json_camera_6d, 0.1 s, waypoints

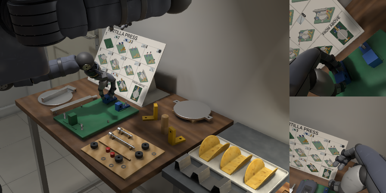R -106 -266 1207, -26 68 69, 75 -31 58, 29, tips 15 25 124, 23 69 125, 6 69 126, -10 40 66, -21 39 60. L -168 -4 1408, -9 83 55, -71 33 -63, 20, tips 14 -29 124, 23 -63 126, 6 -63 126, -10 -43 56, -22 -42 51. Base. Camera 699, 0 -89 -46
{"right": {"position": [-0.106, -0.266, 1.207], "rotation": [-0.608, -0.668, 0.429, 0.751, -0.308, 0.583], "gripper": 0.029, "thumb": [0.015, 0.025, 0.124], "index": [0.023, 0.069, 0.125], "middle": [0.006, 0.069, 0.126], "ring": [-0.010, 0.040, 0.066], "little": [-0.021, 0.039, 0.060]}, "left": {"position": [-0.168, -0.004, 1.408], "rotation": [0.701, 0.446, -0.556, -0.707, 0.331, -0.625], "gripper": 0.020, "thumb": [0.014, -0.029, 0.124], "index": [0.023, -0.063, 0.126], "middle": [0.006, -0.063, 0.126], "ring": [-0.010, -0.043, 0.056], "little": [-0.022, -0.042, 0.051]}, "base": [0.000, 0.000, 0.000]}

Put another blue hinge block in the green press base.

{"right": {"position": [-0.106, -0.265, 1.207], "rotation": [-0.608, -0.668, 0.429, 0.751, -0.308, 0.583], "gripper": 0.029, "thumb": [0.015, 0.024, 0.124], "index": [0.023, 0.069, 0.125], "middle": [0.006, 0.068, 0.126], "ring": [-0.010, 0.040, 0.066], "little": [-0.021, 0.039, 0.060]}, "left": {"position": [-0.168, -0.001, 1.409], "rotation": [0.702, 0.439, -0.560, -0.706, 0.330, -0.626], "gripper": 0.005, "thumb": [0.015, -0.040, 0.121], "index": [0.022, -0.058, 0.124], "middle": [0.006, -0.058, 0.123], "ring": [-0.010, -0.042, 0.056], "little": [-0.021, -0.041, 0.052]}, "base": [0.000, 0.000, 0.000]}
